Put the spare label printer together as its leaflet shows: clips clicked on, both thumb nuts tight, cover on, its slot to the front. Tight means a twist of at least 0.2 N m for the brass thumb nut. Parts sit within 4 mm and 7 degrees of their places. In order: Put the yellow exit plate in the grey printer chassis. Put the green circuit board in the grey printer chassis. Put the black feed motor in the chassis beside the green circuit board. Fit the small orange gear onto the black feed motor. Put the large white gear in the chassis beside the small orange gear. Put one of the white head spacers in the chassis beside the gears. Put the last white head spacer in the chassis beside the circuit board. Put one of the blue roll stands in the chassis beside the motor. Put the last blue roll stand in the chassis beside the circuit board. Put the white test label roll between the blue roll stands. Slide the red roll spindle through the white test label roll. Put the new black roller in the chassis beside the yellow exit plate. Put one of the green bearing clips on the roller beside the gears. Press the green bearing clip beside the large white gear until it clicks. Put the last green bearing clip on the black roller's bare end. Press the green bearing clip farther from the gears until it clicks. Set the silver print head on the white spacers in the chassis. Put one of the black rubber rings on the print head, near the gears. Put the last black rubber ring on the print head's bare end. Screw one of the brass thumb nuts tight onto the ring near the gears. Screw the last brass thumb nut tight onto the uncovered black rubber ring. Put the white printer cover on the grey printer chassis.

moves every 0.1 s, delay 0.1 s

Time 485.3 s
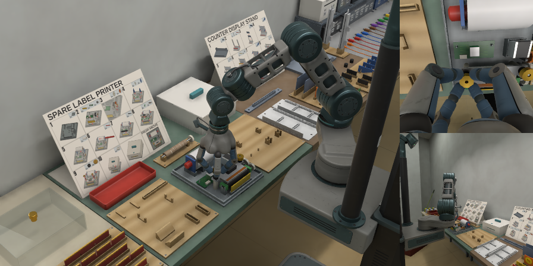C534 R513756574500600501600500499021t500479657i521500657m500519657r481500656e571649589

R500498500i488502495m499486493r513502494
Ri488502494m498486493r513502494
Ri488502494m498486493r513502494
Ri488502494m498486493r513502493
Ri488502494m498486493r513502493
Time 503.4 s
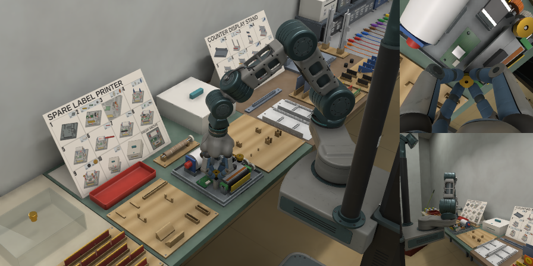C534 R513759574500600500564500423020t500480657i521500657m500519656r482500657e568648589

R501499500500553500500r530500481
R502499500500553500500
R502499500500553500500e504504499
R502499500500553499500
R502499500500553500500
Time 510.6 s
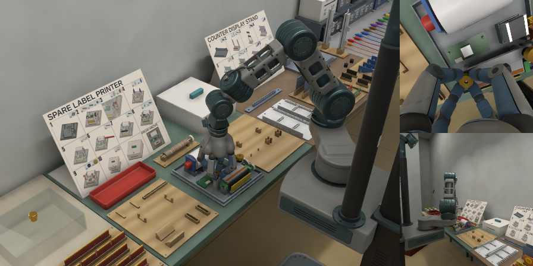C534 R513759574500600500589500454020t500480657i520500657m500519657r481500657e567648589

R500499500500553500500
R501499500500553500500t500521489
R501499500500553500500
R501499500500553500500
R501499500500553500500e504502500
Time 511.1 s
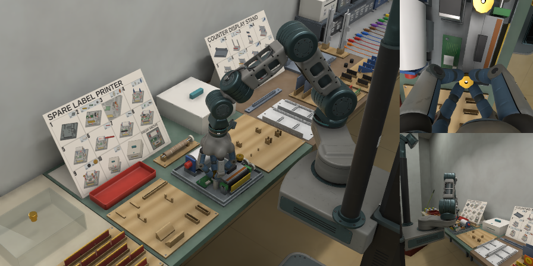C534 R513759574500600500502500400019t500481657i519500657m500518657r482500657e568649589

R501499500500553500500
R501499500500553500500
R501499500500553500500
R501499500500553500500
R501499500500553500500e504502500
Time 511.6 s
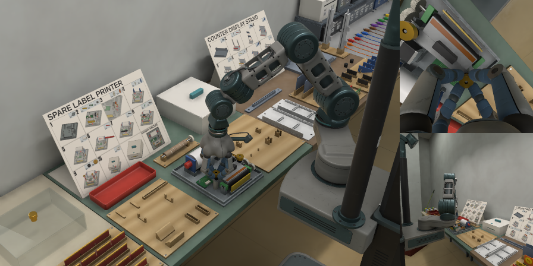C534 R513759574500600501424500435019t500481657i519500657m500518657r482500657e568650589

R501499499499553500500
R501499499499553500500
R501499499500553500500
R501499499500553500500i470499481r530499481e504503499
R501499499500552500500i470499480m500472481r530499480
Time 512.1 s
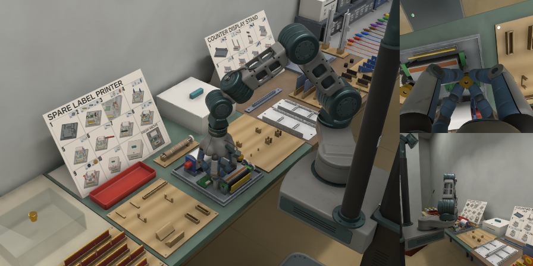C534 R513759574500600500403500526019t500481657i519500657m500518657r482500657e569651589

R501499499500552501500i470499480r530499480
R501499499500553501500i470499480r530499480
R501499499500553500500i470498481r530498481
R501499499500553500500i470498481r530498481e503503499
R500499499500553500500i470498481r530498481
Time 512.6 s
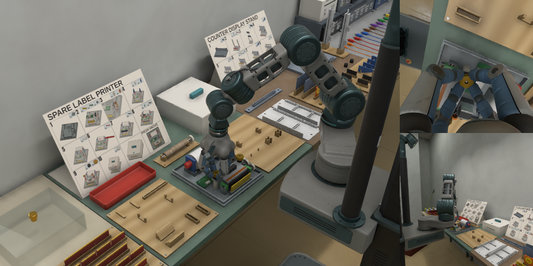C534 R513759574500600501466500594019t500481657i519500657m500518656r482500657e570652588

R501499499500553501500i470498481r530498481
R500499499500553501500i470498481r530498481
R500499499500553500500i470498481r530498481
R500499499500553500500i470498481r530498481e504505498
R500499499500549500500i470498481r530498481
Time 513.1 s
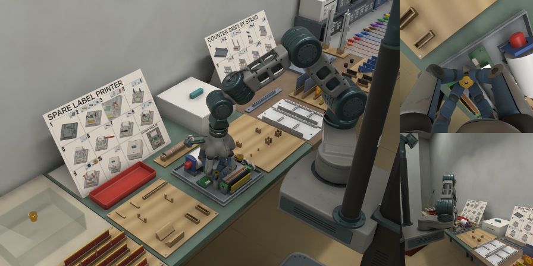C534 R513759574500600500559500581019t500481657i519500657m500518656r482500657e571653588

R500499499500531501500i470498481r530498481
R500499500500512500500i470498481r530498481
Ri470498481r530498481
Ri470498481r530498481
R500499500500499500500t500516492i476498487m500478487r523498487
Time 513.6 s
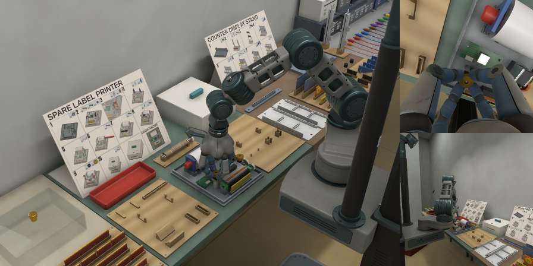C534 R513759574500600500590500545019t500481657i519500657m500518656r482500657e572654588

R500499500500498500500t500505497i492499496m500492496r508499496
R500499499500494500500t500499500i501500500m500501500r499500500
R500499499500475500500t500497500i503500500m500503500r497500500
R500500500500455500500t500496500i504500500m500504500r495500500
R500500500500445500500
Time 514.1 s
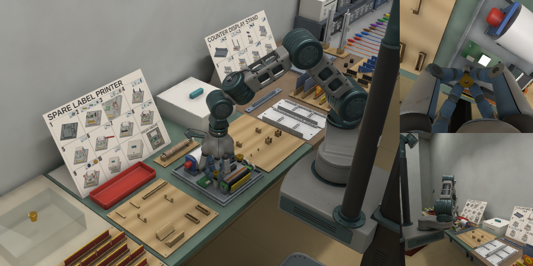C534 R513759574500600500581500558024t500478657i522500658m500521657r480500657e572654588

R500500500500443500500m500502500
R500500500500443500500r499500500e499500500
R500500500500443500500t500499500r499500500
R501500500500443500500i501500500m500501500r499500500
R500500500500443499500t500499500m500502500r498500500
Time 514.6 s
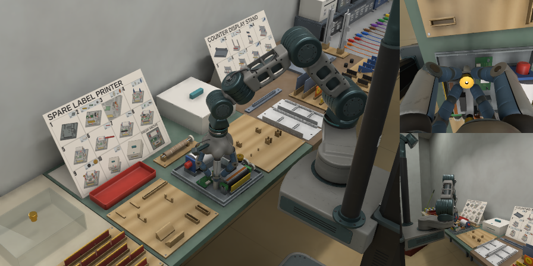C534 R513759574500600500492500600030t500475657i525500657m500524657r476500657e571653588

R499500501500443500500i501500500r499500500
R500500500500443500500
R500500500500444500500e500500500
R500500500501444500500
R501499500501443500500
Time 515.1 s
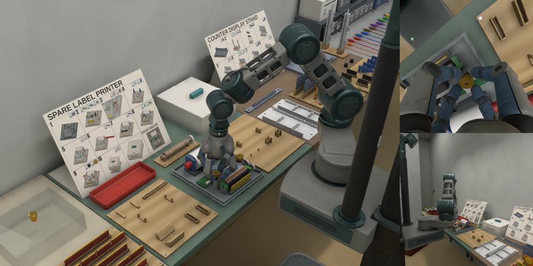C534 R513759574500600500410500543033t500474657i526500657m500526657r474500657e570651589

R500500500500443499500
R499500500500443499500
R500500500500443500500e499500500
R500499500500443500500
R501500500500443500500
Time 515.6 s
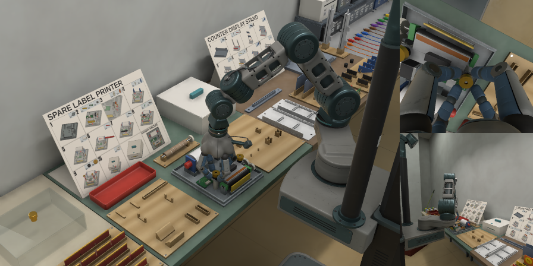C534 R513759574500600500417500444033t500474657i526500657m500526657r474500657e569650589

R500500500500443500500
R500500500500443500500
R500500500501443500500e500500499
R500500500501443500500
R500500500500443500500
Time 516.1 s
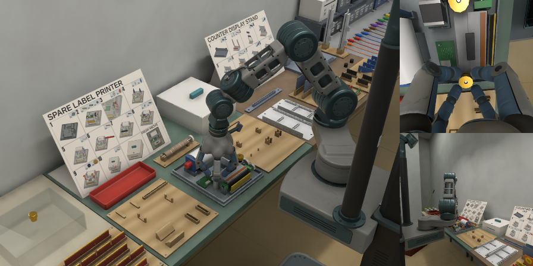C534 R513759574500600500507500400033t500474657i526500657m500526657r474500657e568649589

R500500500500443500500
R500500500500444500500
R500500500500443500500
R500500500500443500500e501500500
R500500500500447500500
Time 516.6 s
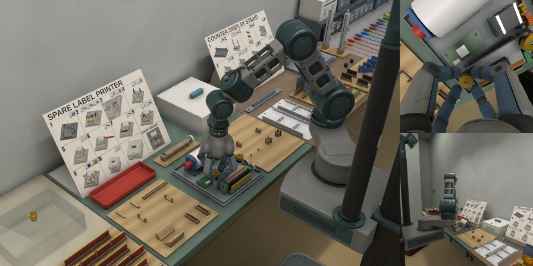C534 R513759574500600500590500456033t500474657i526500657m500526657r474500657e567648589

R501499500500466500500
hold
hold
R500500500
hold
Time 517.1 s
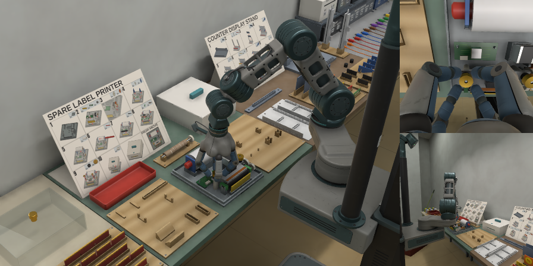C534 R513759574500600500600500505033t500474657i526500657m500526657r474500657e567648589

hold
hold
R500501500
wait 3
R500500500500501500500t500504500i495500500m500491500r504500500
R500500500500502500500
R500500500500502500500t500504500i495500500m500496500r504500500
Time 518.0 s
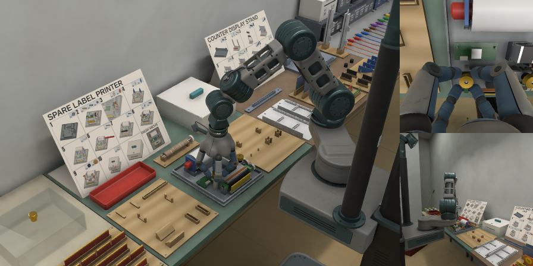C534 R513759574500600500600500504027t500476657i524500658m500522657r476500657e567648589

R500500500500506500500i495500500m500501500r504500500
R499500500500524500500t500499500i500500499r504500500
R500500500500543500500t500501500i498500499m500498500r501500500
R500500500500553500500t500509496i486500493m500486494r512500494
R500500500500555500500t500517492i474500486m500474486r524500486e504503500
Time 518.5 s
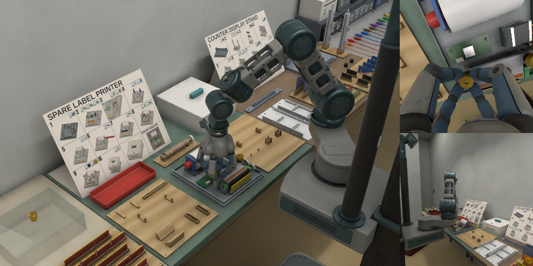C534 R513759574500600500592500461024t500478657i521500657m500521658r479500658e567648589

R500500500500555500500t500521488i468500480m500469480r531500480
R500499500501555500500t500519489
R500499500500555500500
R500499500500555500500
R500499500500555500500
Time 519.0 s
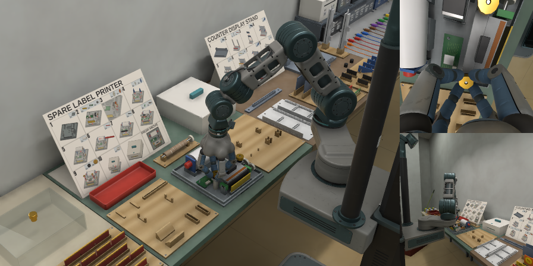C534 R513760574500600500516500401019t500481656i519500657m500518657r481500657e567649589

R500499500500555500500e503502500
R500499500500555500500
R500499500500555500500
R500499500500555500500e502504499
R501499500500555500500
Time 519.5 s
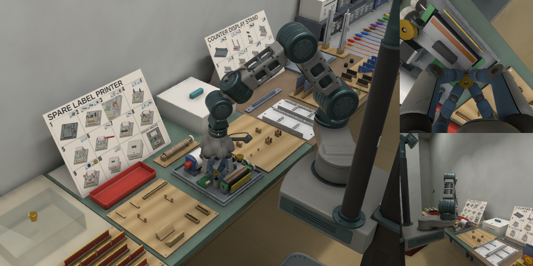C534 R513760574500600500425500433019t500481656i519500657m500518657r481500657e568650589

R501499500500555501500
R501499500500552500500
R501499500500543500500
R501499500500532500500
R501499499500526500500
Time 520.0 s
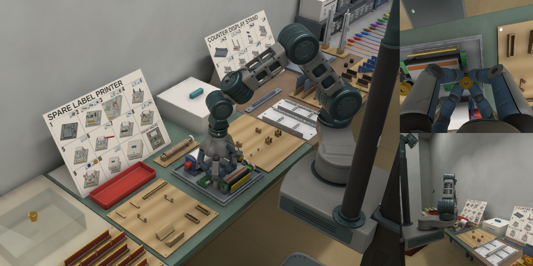C534 R513760574500600500402500521019t500481656i519500657m500518657r481500657e569651589

R501499499500525500500
R501499499500525500500e503503499
R501499499500525500500
R501499499500525500500
R500499499500525500500
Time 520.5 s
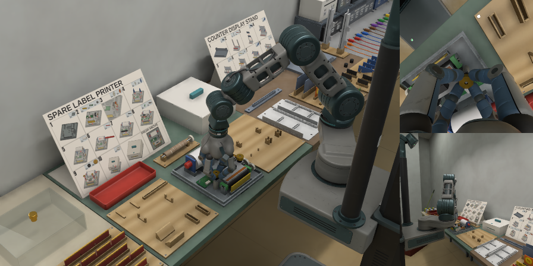C534 R513760574500600501419499559019t500481656i519500657m500518657r481500657e570652588

R501499499500526500500
R501499499499525500500
R500499499499519500500
R500499499500512500500
R500500500500499500500
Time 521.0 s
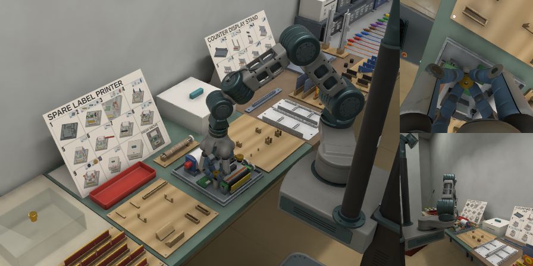C534 R513760574500600500448500586019t500481656i519500657m500518657r481500657e570652589

hold
hold
hold
hold
R500500499500508500500
R500500499500516500500
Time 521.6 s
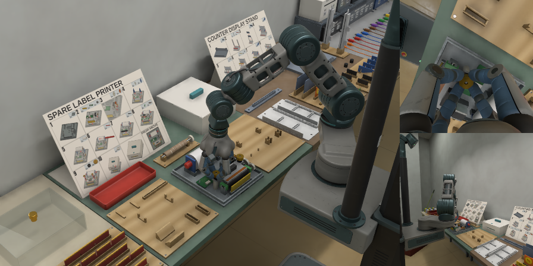C534 R513760574500600500447500585019t500481656i519500657m500518657r481500657e570652589

R500500500500520500500
R500500500500520500500t500518491i469500480m499470481r529500482
R500500500500520500500m499470481
R500500499500518500500t500518490m499470480
R500500499500512500500
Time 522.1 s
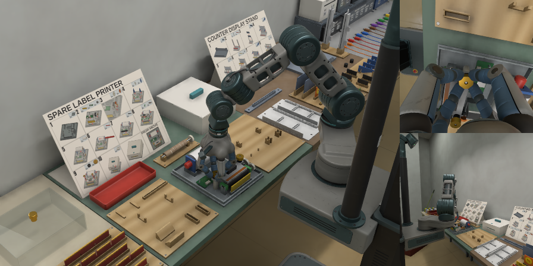C534 R513760574500600501479499598019t500481656i519500657m500518657r481500657e570652588

hold
hold
R500500500499510500500m499470480
R500500500499518500500m499470480
R500500500500515500500m499470480
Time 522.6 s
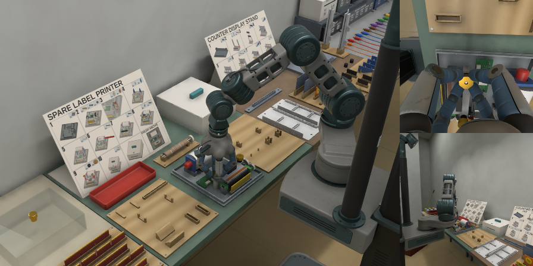C534 R513760574500600500494500600019t500481656i519500657m500518657r481500657e570652589

Rm499470480
Rm499470480
Rm499470480
Rt500514493i476500485m499476486r522500487
Rt500505498i491500496m500492496r508500496
Rt500499500i501500500m500501500r499500500
Rt500497500i503500500m500503500r497500500
